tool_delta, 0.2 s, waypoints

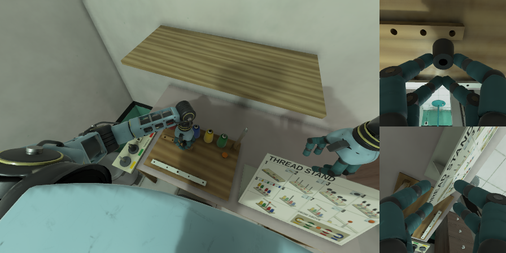R 379 395 131, 0 100 -1, 11 -1 -99, 29, tips 19 -23 131, 19 23 131, -19 23 131, -19 -23 131. L -31 636 287, -6 98 -19, 93 -1 -36, 22, tips 19 20 131, 19 -19 131, -19 -6 131, -19 5 131. Base. Head 18 58. Camera 730, 0 85 53, 100 0 0

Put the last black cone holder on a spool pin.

R500500500500500500501t500500500i500500500m500500500r500500500 L446427494497499484485t500492498i500512496m500513494r500487494 B500500500 E499500
